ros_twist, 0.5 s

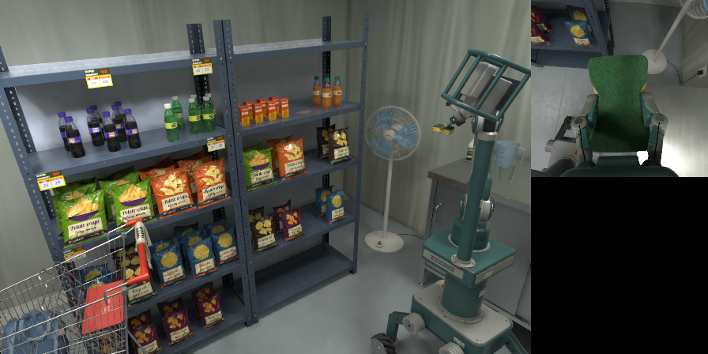R 468 -346 1211, 69 12 -71, 17 -98 0, 42. Base. Camera -760 1385 1782, 83 -40 -39, -46 -88 -6

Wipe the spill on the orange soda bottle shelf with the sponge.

twist: {linear: {x: -0.021, y: 0.165, z: 0.177}, angular: {x: 0.02, y: -0.06, z: -0.04}}
gripper: {position: 0.040}
cmd_vel: {linear: {x: 0.000, y: 0.000}, angular: {z: 0.000}}
